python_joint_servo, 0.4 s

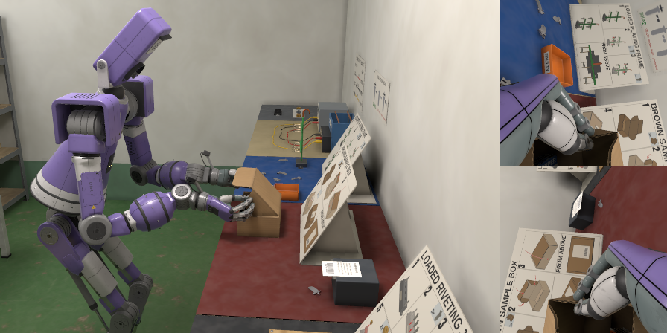R joints 23 15 -28 115 -45 -45 171, 543 -106 950, 87 48 12, 48 -77 -42, 4, tips 11 34 125, 20 47 123, 5 59 126, -12 64 121. L joints 23 15 -29 115 -46 -45 171, 542 103 951, 87 -48 12, -48 -77 41, 4, tips 10 -32 126, 20 -45 123, 4 -57 125, -13 -61 122. Torso joints 447. Base. Camera 685 -1590 1586, -9 94 -33, 100 9 0
right.servo_j([0.402, 0.266, -0.490, 1.999, -0.789, -0.782, 2.979])
right.gripper.move(0.004)
right.move_thumb(0.011, 0.034, 0.125)
right.move_index(0.020, 0.047, 0.123)
right.move_middle(0.005, 0.059, 0.126)
right.move_ring(-0.012, 0.064, 0.121)
left.servo_j([0.402, 0.261, -0.499, 2.001, -0.807, -0.789, 2.982])
left.gripper.move(0.004)
left.move_thumb(0.010, -0.032, 0.126)
left.move_index(0.020, -0.045, 0.123)
left.move_middle(0.004, -0.057, 0.125)
left.move_ring(-0.013, -0.061, 0.122)
torso.move(0.447)
base.move(0.000, 0.000, 0.000)

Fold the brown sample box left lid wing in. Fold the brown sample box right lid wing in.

right.servo_j([0.288, 0.115, -0.335, 1.934, -0.932, -0.481, 2.994])
right.gripper.move(0.000)
right.move_thumb(0.026, 0.071, 0.109)
right.move_index(0.020, 0.045, 0.122)
right.move_middle(0.005, 0.048, 0.122)
right.move_ring(-0.012, 0.056, 0.118)
left.servo_j([0.289, 0.109, -0.342, 1.935, -0.958, -0.487, 3.007])
left.gripper.move(0.000)
left.move_thumb(0.026, -0.070, 0.109)
left.move_index(0.020, -0.044, 0.122)
left.move_middle(0.005, -0.048, 0.123)
left.move_ring(-0.012, -0.054, 0.119)
